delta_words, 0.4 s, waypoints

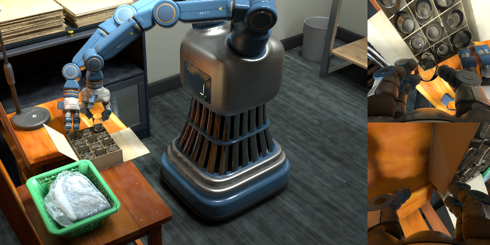R -452 1022 1470, -2 76 -65, 42 -58 -70, 60, tips 0 -42 116, 15 41 117, -15 40 117. L -337 951 1461, -4 100 -8, -100 -4 -5, 31, tips 0 27 116, 16 -29 118, -16 -26 117. Camera 1523, 0 56 83, 100 0 0

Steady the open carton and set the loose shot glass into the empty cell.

R down 2 tipaway 0 close 2t500500500i501496500m500500500 L down 36 tipaway 0 close 15t500492497i493510496m505505498
